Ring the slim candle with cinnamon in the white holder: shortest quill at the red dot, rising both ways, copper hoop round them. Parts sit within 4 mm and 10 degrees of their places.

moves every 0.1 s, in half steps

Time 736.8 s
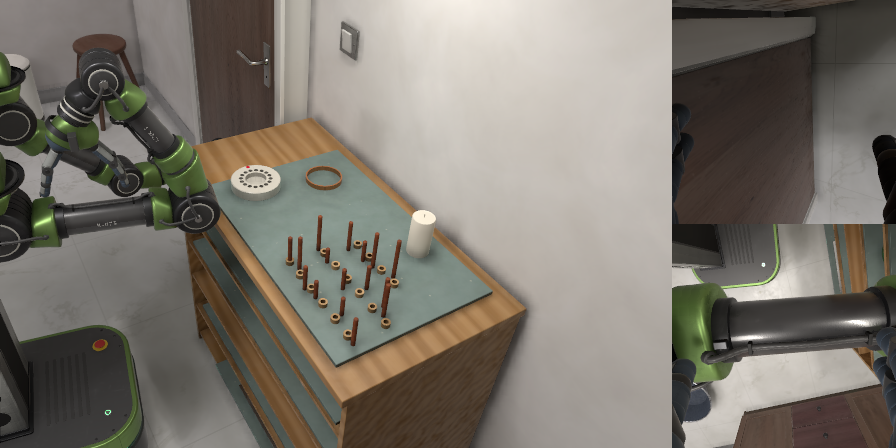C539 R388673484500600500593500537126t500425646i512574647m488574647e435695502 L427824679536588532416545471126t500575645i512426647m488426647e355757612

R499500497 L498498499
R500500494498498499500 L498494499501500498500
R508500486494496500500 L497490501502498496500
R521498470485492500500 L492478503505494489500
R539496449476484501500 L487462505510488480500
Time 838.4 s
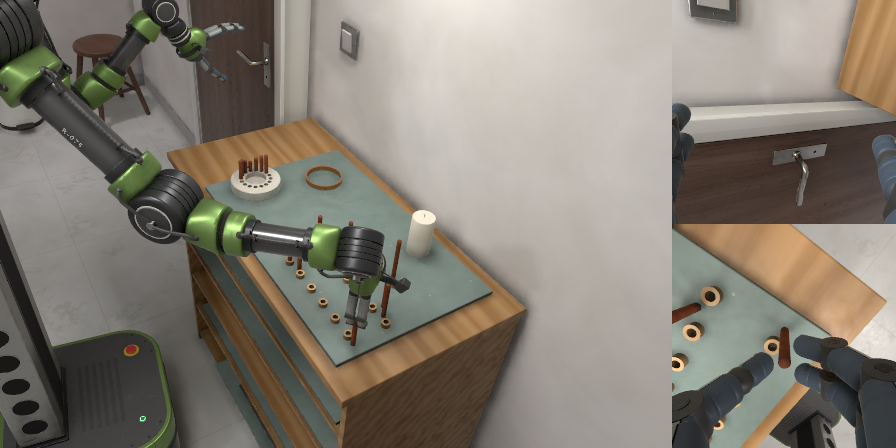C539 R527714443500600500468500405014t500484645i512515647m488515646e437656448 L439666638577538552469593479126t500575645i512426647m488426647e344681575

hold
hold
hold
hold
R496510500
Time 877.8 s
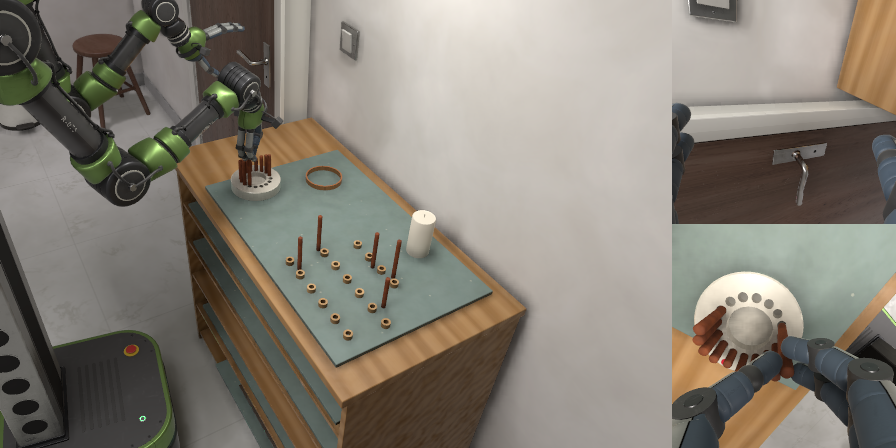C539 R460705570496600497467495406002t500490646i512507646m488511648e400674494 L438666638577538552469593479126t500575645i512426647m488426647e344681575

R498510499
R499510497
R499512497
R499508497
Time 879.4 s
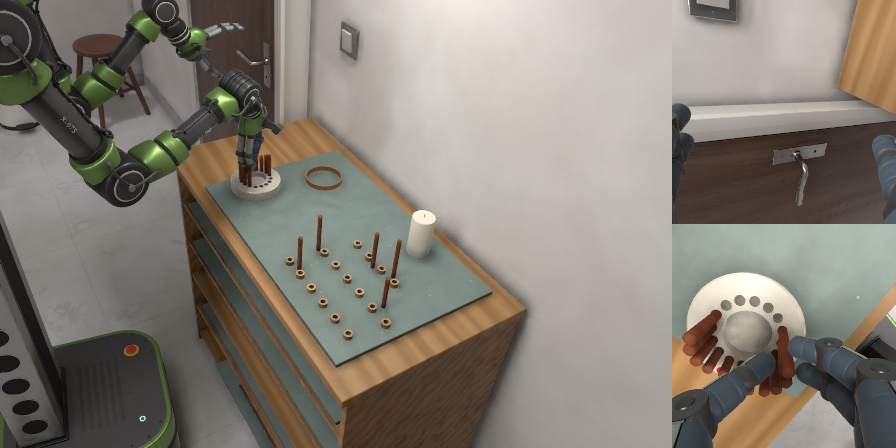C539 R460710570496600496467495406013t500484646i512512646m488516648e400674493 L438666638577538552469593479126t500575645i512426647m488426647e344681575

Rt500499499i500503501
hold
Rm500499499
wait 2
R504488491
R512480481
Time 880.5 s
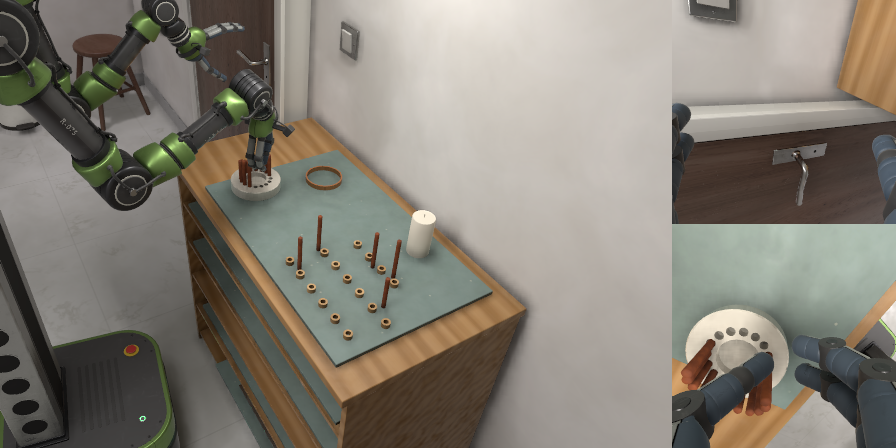C539 R469705559496600497467495406014t500484645i512514647m488515646e402674491 L438666638577538552469593479126t500575645i512426647m488426647e344681575

R594496385
R596498384501502498500
R594498383501502498500
R594498383502502496500
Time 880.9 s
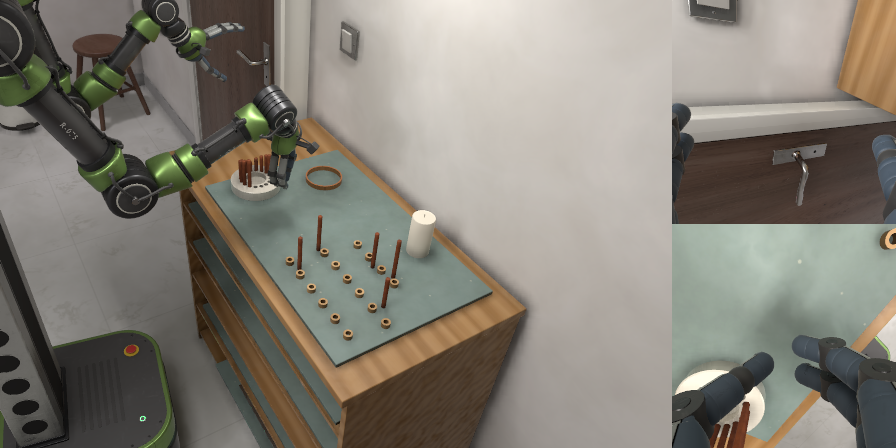C539 R484705541496600498466496406014t500484645i512514647m488515646e408674485 L438666638577538552469593479126t500575645i512426647m488426647e344681575

R594498383
R595498381502502496500
R595500381
R597498382502502496500
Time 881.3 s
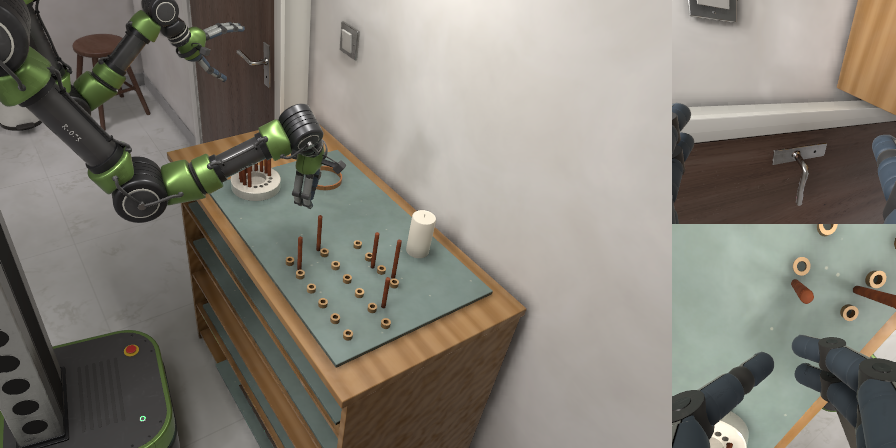C539 R500705523498600499465498406014t500484645i512514647m488515646e415671480 L438666638577538552469593479126t500575645i512426647m488426647e344681575

R596498384
R596498384502502496500
R594498383
R594498383501502498500
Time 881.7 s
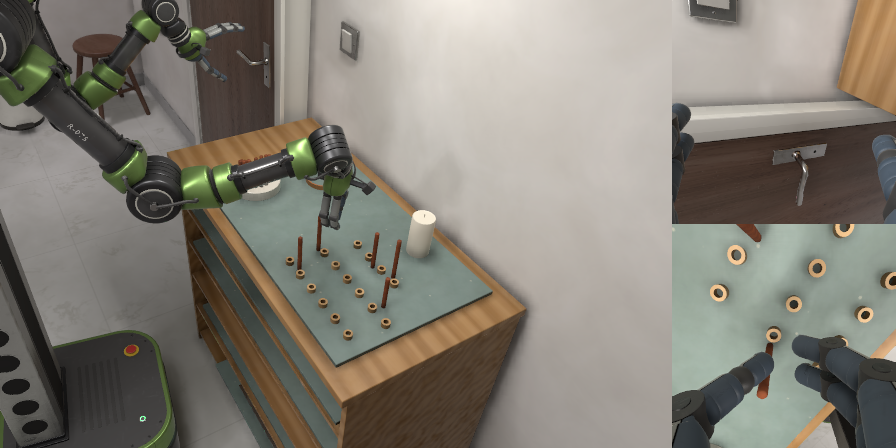C539 R516705504499600500464499407014t500484645i512514647m488515646e425667474 L438666638577538552469593479126t500575645i512426647m488426647e344681575

R594498383501502498500
R594498383
R594500383501502498500
R594506385
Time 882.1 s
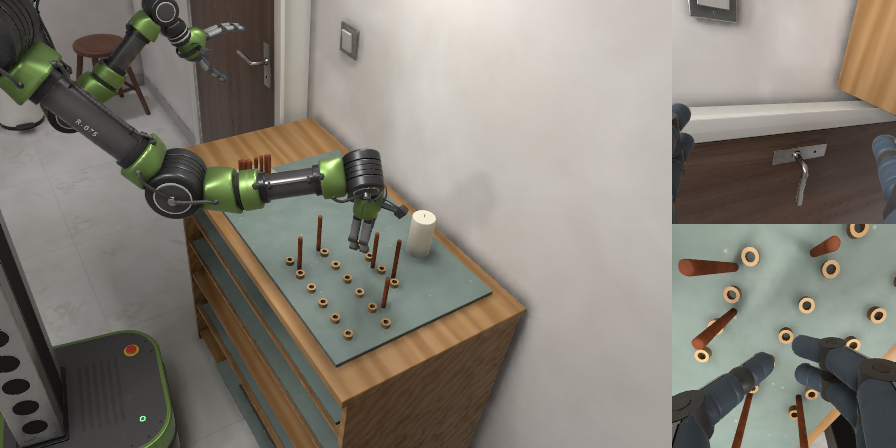C539 R532706486499600500463500407014t500484645i512514647m488515646e438658468 L438666638577538552469593479126t500575645i512426647m488426647e344681575

R586520393
R573532407499502497500
R552532433
R529522458
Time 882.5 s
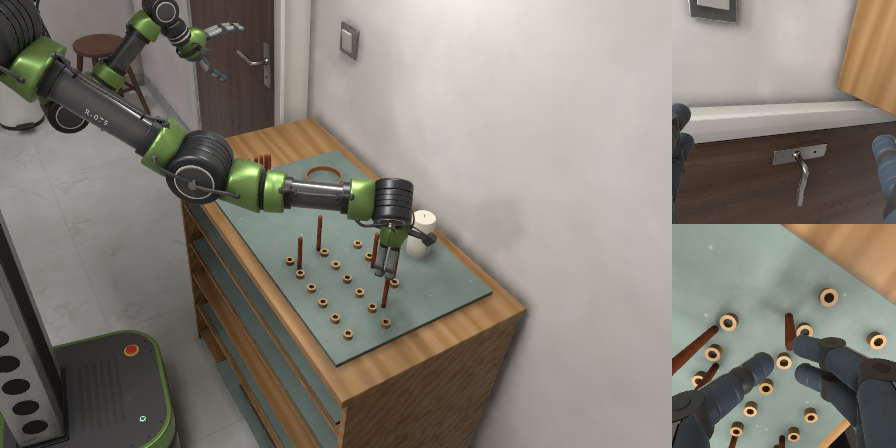C539 R543710473499600501462500407014t500484645i512514647m488515646e451643461 L439666638577538552469593479126t500575645i512426647m488426647e344681575

R511512479
hold
hold
hold
hold
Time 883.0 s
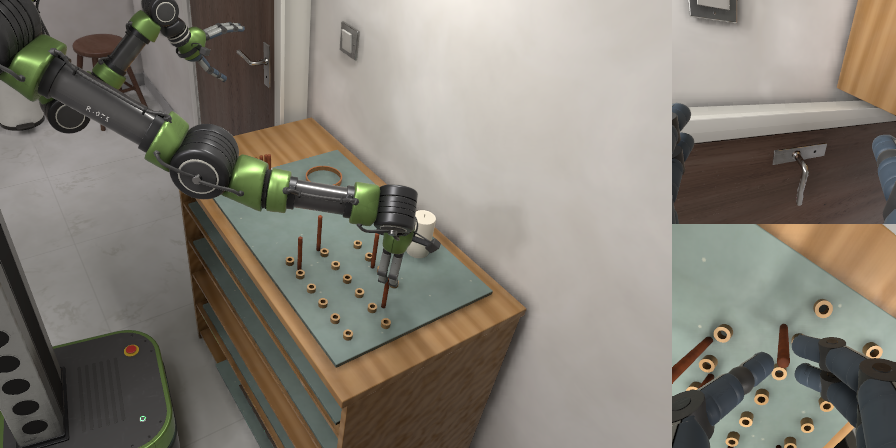C539 R545712470500600500462500407014t500484645i512514647m488515646e453639459 L439666638577538552469593479126t500575645i512426647m488426647e344681575

hold
hold
R497496503
R496496505
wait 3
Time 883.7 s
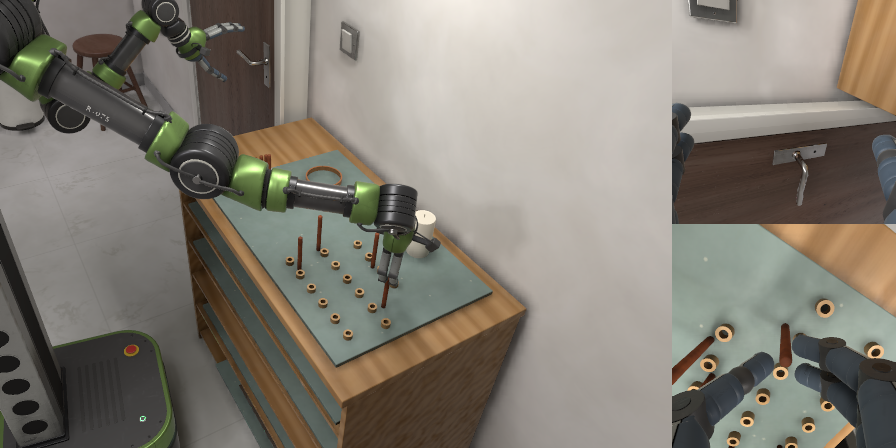C539 R545712471500600500462500407014t500484645i512514647m488515646e453639460 L438666638577538552469593479126t500575645i512426647m488426647e344681575

hold
R496506500
R494516500i500499500m500501500
R494520500t500501500i500498500m500499500
R496520500t500502500i500499500
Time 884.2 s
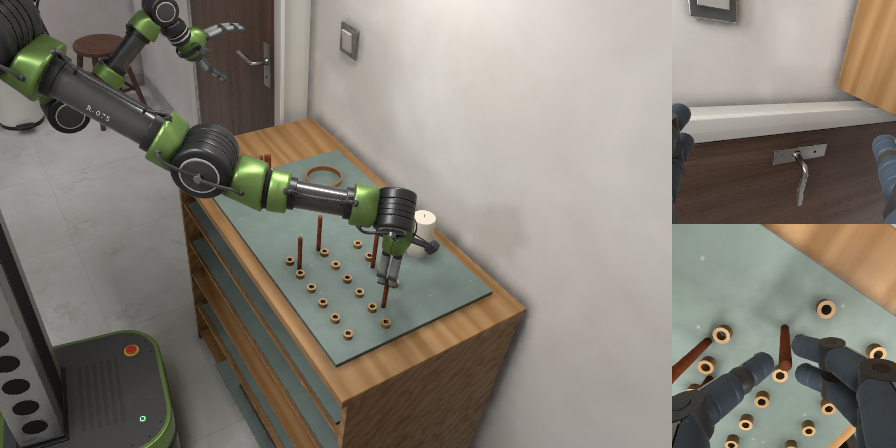C539 R545714471500600500462500407014t500484645i512514647m488515646e453639460 L438666638577538552469593479126t500575645i512426647m488426647e344681575

Ri500499500m500499500
Rm500499500
hold
Rt500503500i500496500m500497500
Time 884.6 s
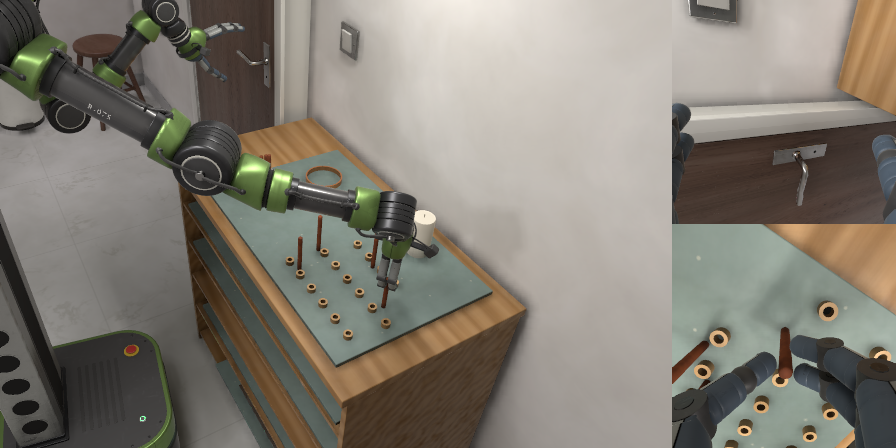C539 R545716471500600500462500407011t500486645i512513647m488514646e454637459 L439666638577538552469593479126t500575645i512426647m488426647e344681575

Rt500504500i500495500m500496500
R496498500t500504500i500495500
Rt500504500i500495500m500496500
Rt500501500i500499500m500499500
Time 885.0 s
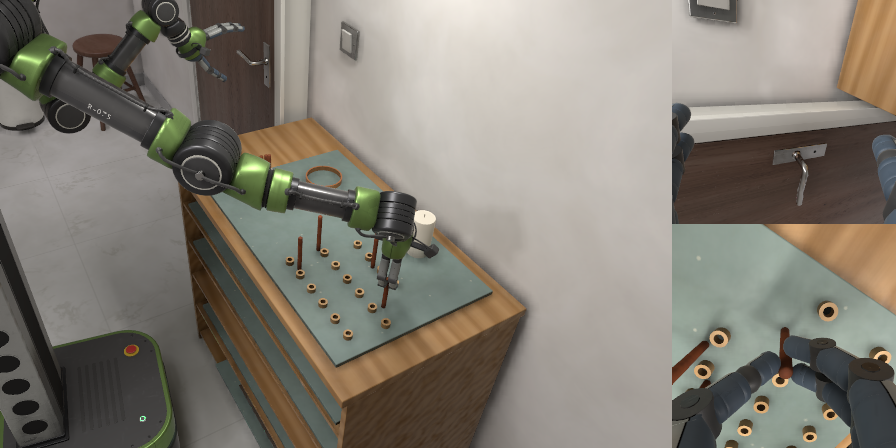C539 R545716471500600500462500407004t500489646i512508647m488512647e454637459 L438666638577538552469593479126t500575645i512426647m488426647e344681575

Rt500501499i500499499
hold
R495490502t500503499i500499499m500497499
R494480504t500502500i500499500
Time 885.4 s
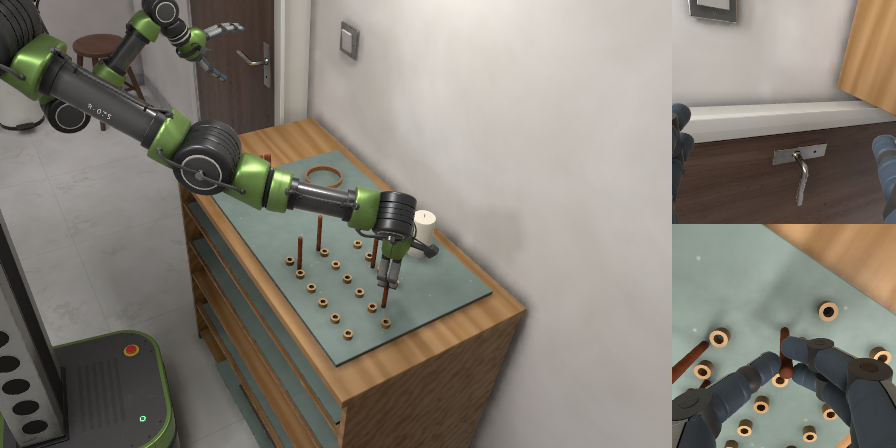C539 R545716471500600500462500407003t500489645i512507646m488512647e454637459 L439666638577538552469593479126t500575645i512426647m488426647e344681575

R487458516
R475442533
R455440561499500502500
R438452587
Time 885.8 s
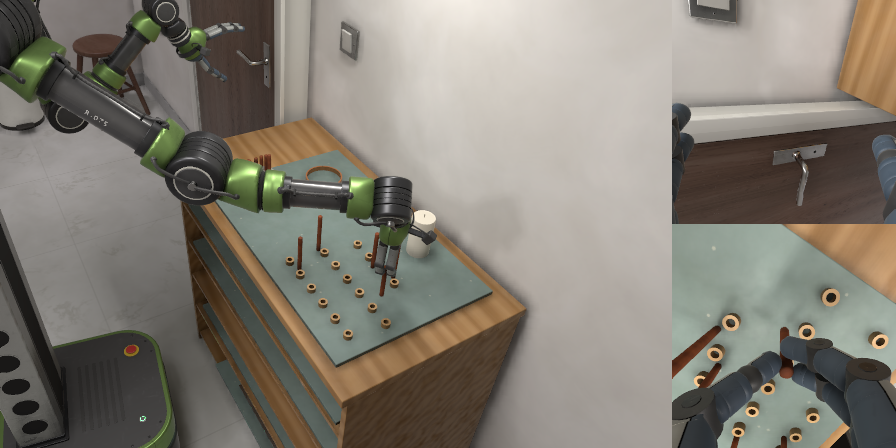C539 R543710474500600500462500407003t500490646i512506646m488512647e449645462 L439666638577538552469593479126t500575645i512426647m488426647e344681575

R425470607
R420484618499500502500
R416492623
R416496623499500502500
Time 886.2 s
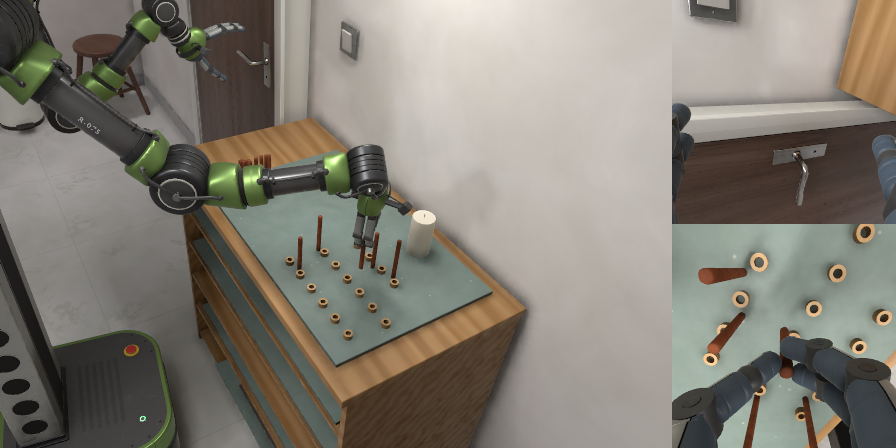C539 R530705493499600499462499407002t500490646i512506646m488512647e438657470 L438666638577538552469593479126t500575645i512426647m488426647e344681575

R416498623
R417498621498500504500
R419498622
R419498622
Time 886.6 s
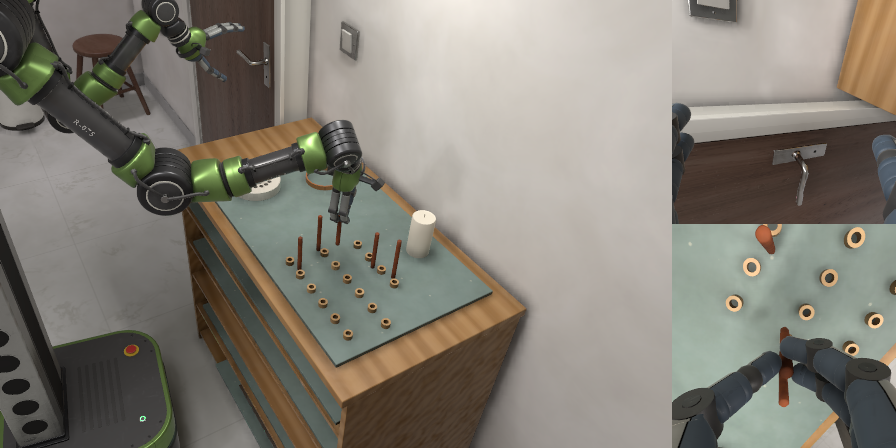C539 R517705512498600498462498407002t500490646i512506646m488512647e429664477 L438666638577538552469593479126t500575645i512426647m488426647e344681575

R418498624499500502500
R418498624499500502500
R417498621
R417498621499500502500
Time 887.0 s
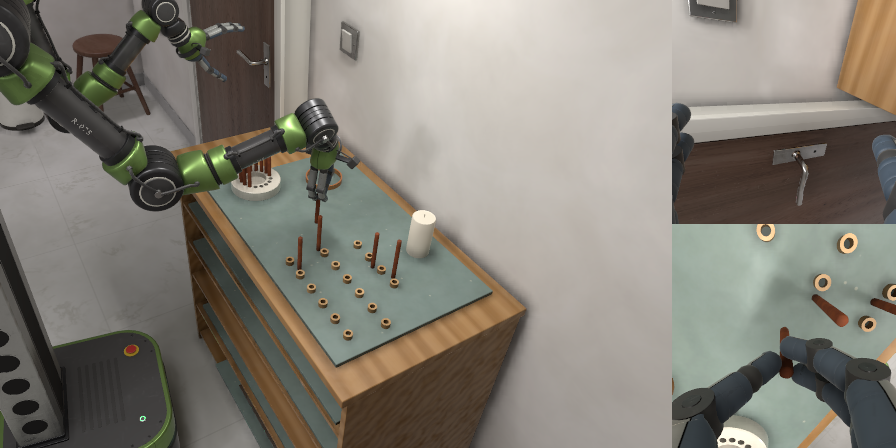C539 R504705532497600497462497407002t500490646i512506646m488512647e421667484 L438666638577538552469593479126t500575645i512426647m488426647e344681575

R417498621
R419498622
R419498622
R419498622501500503500
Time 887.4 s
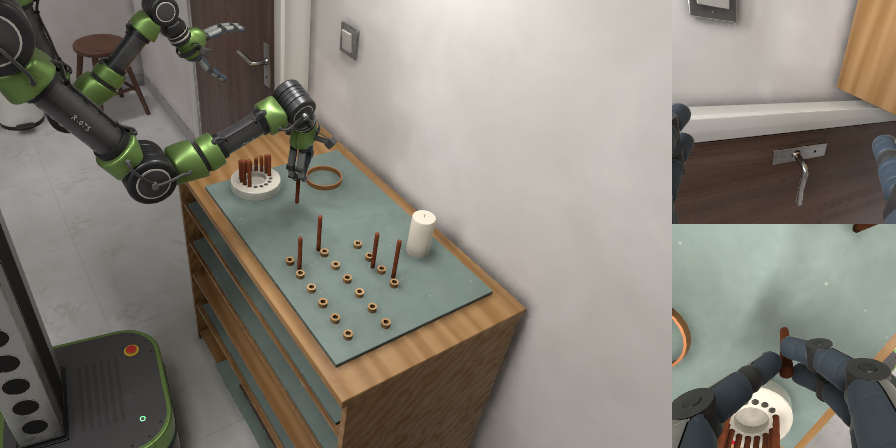C539 R491705552497600497462496408002t500490646i512506646m488512647e416668492 L438666638577538552469593479126t500575645i512426647m488426647e344681575

R419498622
R419498620
R423506611
R432512595
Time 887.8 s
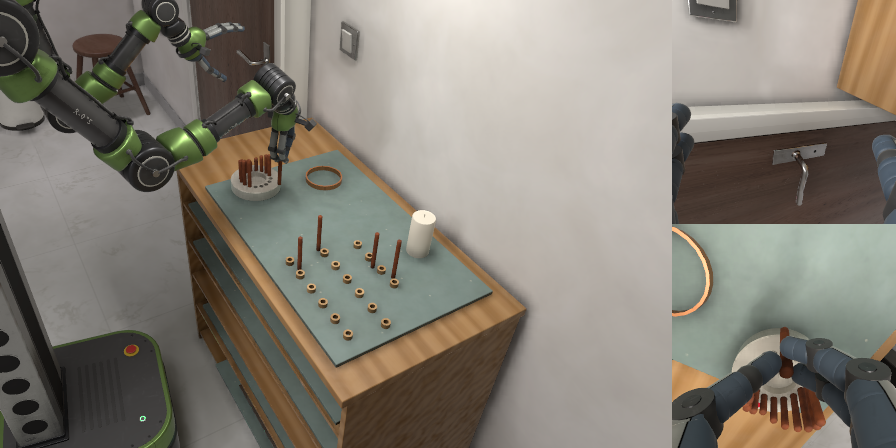C539 R479705571496600497462495408002t500490646i512506646m488512647e412667499 L438666638577538552469593479126t500575645i512426647m488426647e344681575

R450514568
R469508543
hold
hold
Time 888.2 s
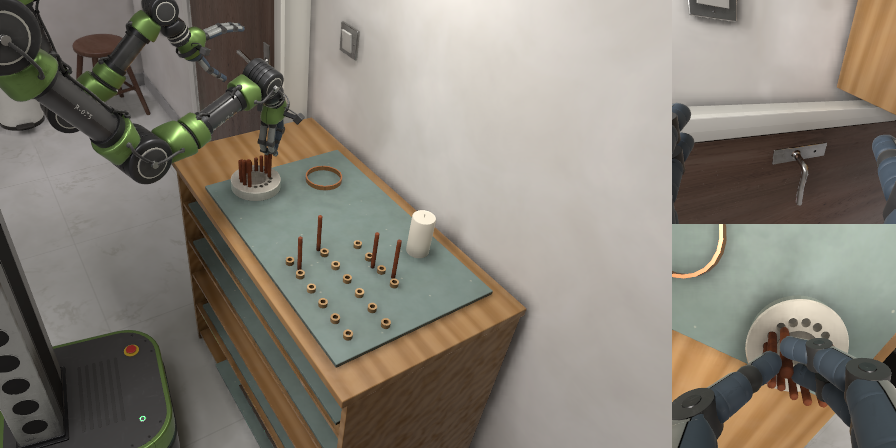C539 R472707580496600497462495408002t500490646i512506646m488512647e410666503 L438666638577538552469593479126t500575645i512426647m488426647e344681575

hold
hold
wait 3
R500500496
hold
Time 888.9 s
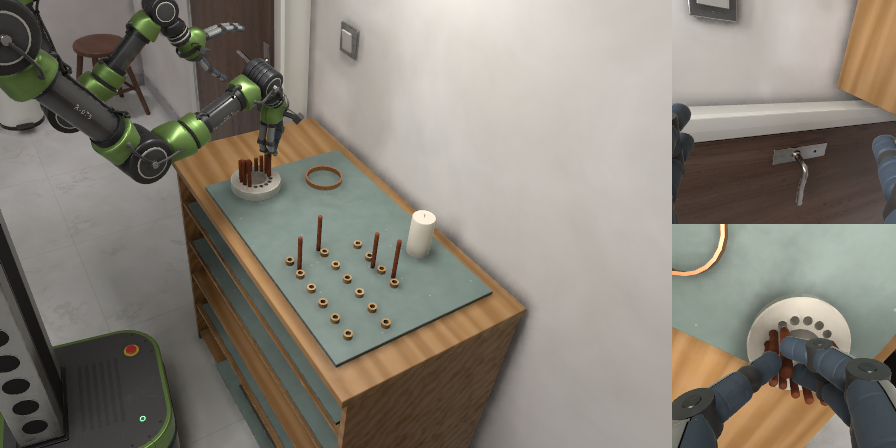C539 R472707580495600497462496408002t500490646i512506646m488512647e410666503 L438666638577538552469593479126t500575645i512426647m488426647e344681575

hold
R500498496
hold
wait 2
R499500497500500496500
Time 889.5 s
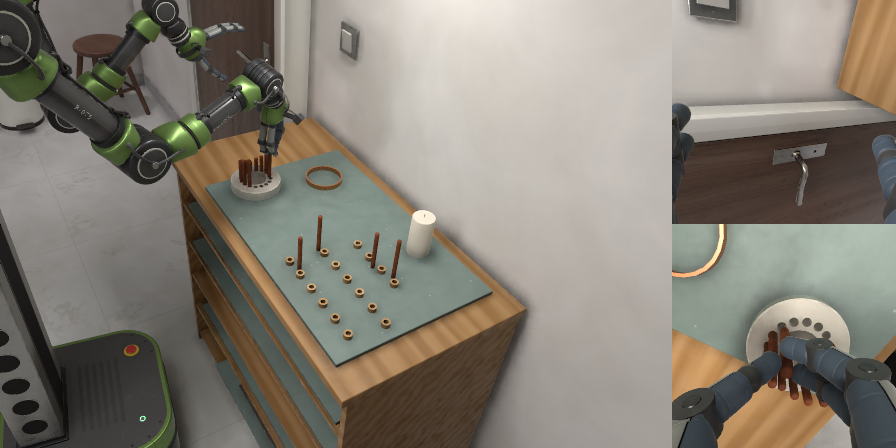C539 R473707580496600497462496408002t500490646i512506646m488512647e410666503 L438666638577538552469593479126t500575645i512426647m488426647e344681575

R501502498500500494500
R499504497
R499504497502500494500
R497506497
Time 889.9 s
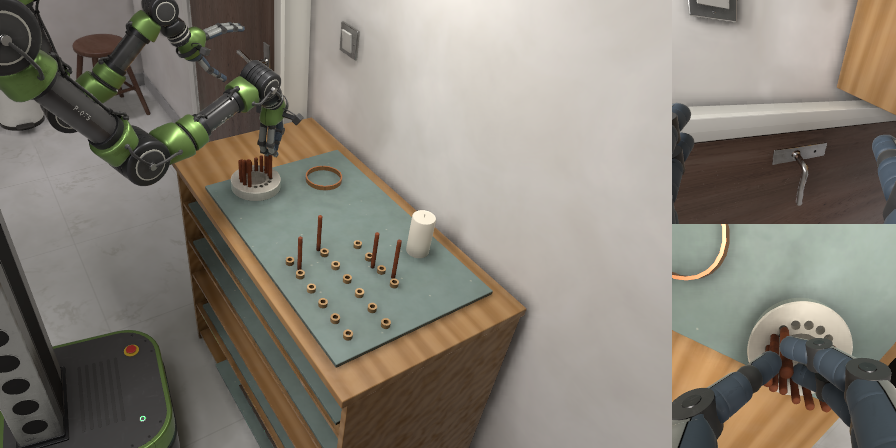C539 R473708580499600498462497407002t500490646i512506646m488512647e409667503 L438666638577538552469593479126t500575645i512426647m488426647e344681575

R497508497
R499510497
R499512497
hold
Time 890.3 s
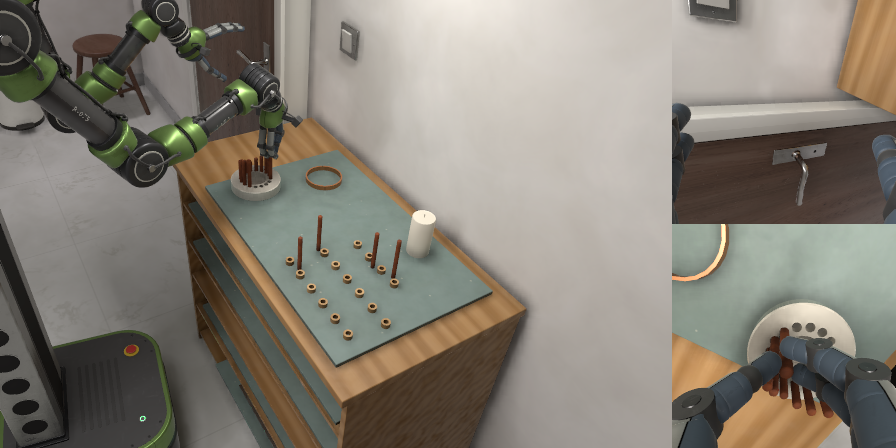C539 R473710580499600498462498407002t500490646i512506646m488512647e409667502 L438666638577538552469593479126t500575645i512426647m488426647e344681575

hold
hold
hold
R498506499
R498512499
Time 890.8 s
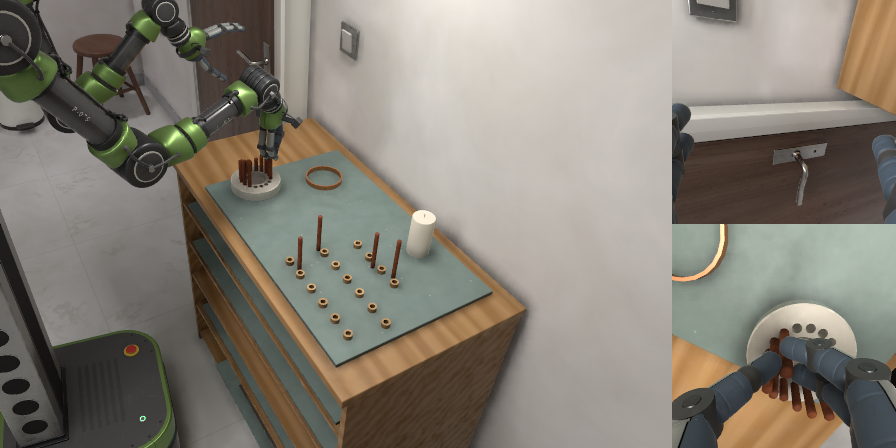C539 R473710580499600498462498408002t500490646i512506646m488512647e408667502 L438666638577538552469593479126t500575645i512426647m488426647e344681575

Rt500501500m500499500
R499506497t500499500i500501500m500501500
Rt500498500i500503500m500502500
Rt500496500i500504500m500504500
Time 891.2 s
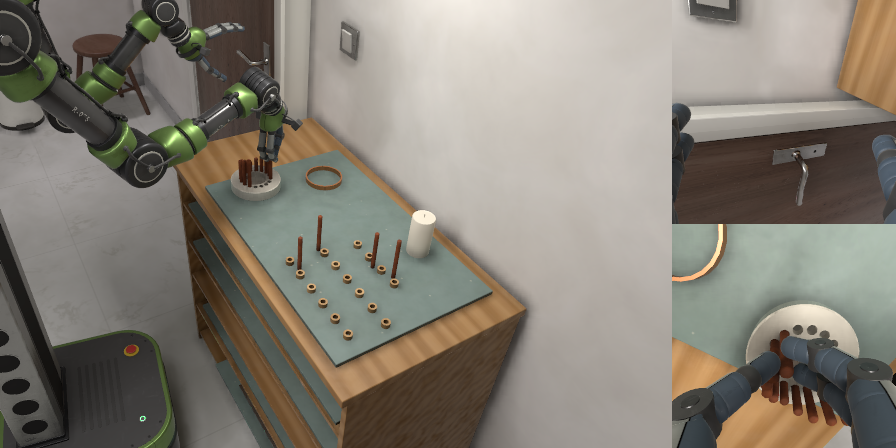C539 R473712580499600498462498407005t500488646i512507646m488513647e408667502 L438666638577538552469593479126t500575645i512426647m488426647e344681575

Rt500495500i500505500m500505500
Ri500506501m500502500
hold
hold
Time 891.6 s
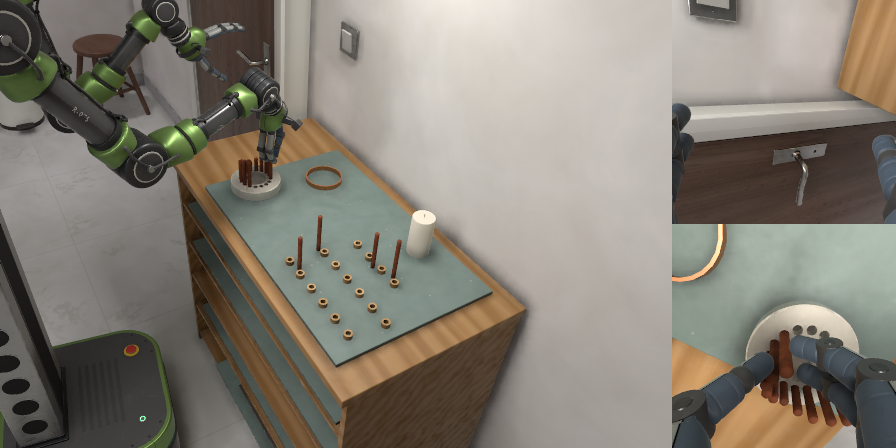C539 R473712580499600498462498407014t500484646i512513647m488516647e408668502 L438666638577538552469593479126t500575645i512426647m488426647e344681575

R500490496i500502500m500499500
R500482489
R506470470
R512466446i500501500
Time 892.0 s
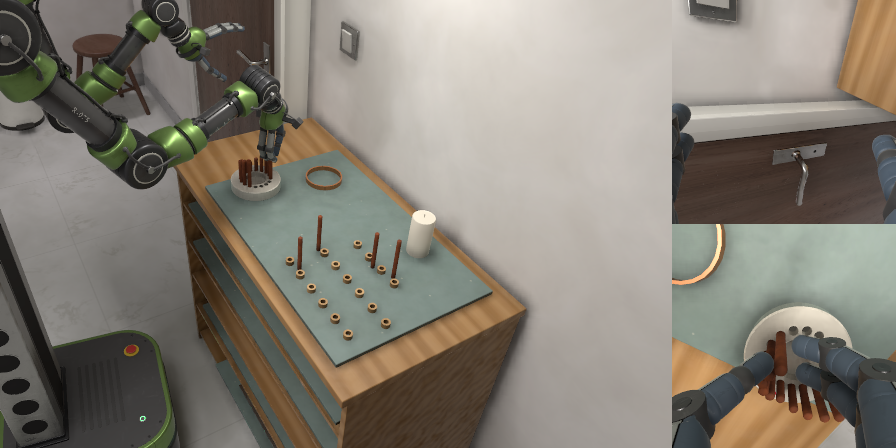C539 R473709578499600498462498408014t500484646i512514647m488515647e408668501 L438666638577538552469593479126t500575645i512426647m488426647e344681575

R520472415
R525482389
R530494372
R531496363503500499500
